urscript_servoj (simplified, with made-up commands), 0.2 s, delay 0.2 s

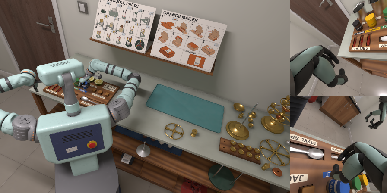R joints 86 58 -56 100 130 -79 -23, 532 -79 93, 10 2 -99, -18 98 0, 6, tips 15 26 90, 15 53 91, 5 36 62. L joints 99 84 -62 133 105 -106 117, 499 216 167, 0 0 -100, -99 -17 0, 10, tips 15 -23 91, 15 -55 92, 5 -37 62. Torso joints 124. Base. Camera -557 -63 1056, 65 -30 -70, -34 -94 9
right: servoj([1.5095, 1.0079, -0.9758, 1.7386, 2.2724, -1.3867, -0.4092])
right: rq_move(237)
right: set_thumb([0.015, 0.026, 0.090])
right: set_index([0.015, 0.053, 0.091])
right: set_middle([0.005, 0.036, 0.062])
left: servoj([1.7358, 1.4634, -1.0744, 2.3145, 1.8328, -1.8539, 2.0394])
left: rq_move(224)
left: set_thumb([0.015, -0.023, 0.091])
left: set_index([0.015, -0.055, 0.092])
left: set_middle([0.005, -0.037, 0.062])
set_torso([0.124])
set_base([0.000, 0.000, 0.0000])

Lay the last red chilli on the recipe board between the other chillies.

right: servoj([1.5109, 1.3547, -0.9754, 1.9881, 2.1640, -1.2075, 0.0255])
right: rq_move(239)
right: set_thumb([0.015, 0.027, 0.090])
right: set_index([0.015, 0.051, 0.091])
right: set_middle([0.005, 0.036, 0.061])
left: servoj([1.7330, 1.4612, -1.0763, 2.3134, 1.8289, -1.8533, 2.0396])
left: rq_move(222)
left: set_thumb([0.014, -0.023, 0.091])
set_base([0.000, 0.000, 0.0002])
